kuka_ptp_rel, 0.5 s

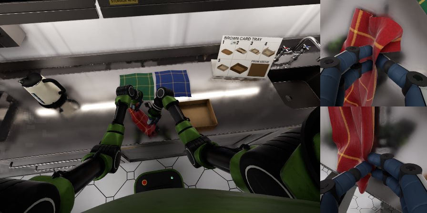R joints -15 12 76 45 -106 72, 463 -21 64, -8 11 -99, 62 -77 -13, 0, tips 0 -11 143, 12 0 146, -12 1 146. L joints -14 17 73 21 -65 138, 582 75 63, -8 10 -99, 62 -77 -13, 0, tips 0 8 146, 12 -9 147, -12 -6 147. Torso joints 840. Base. Camera 100 -10 928, 48 -7 -88, -15 -99 0

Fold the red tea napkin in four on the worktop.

R: PTP_REL {A1 4.55, A2 4.13, A3 -10.26, A4 0.26, A5 -0.01, A6 -7.09}
L: PTP_REL {A1 -2.87, A2 7.32, A3 -14.48, A4 -2.11, A5 5.48, A6 1.48}
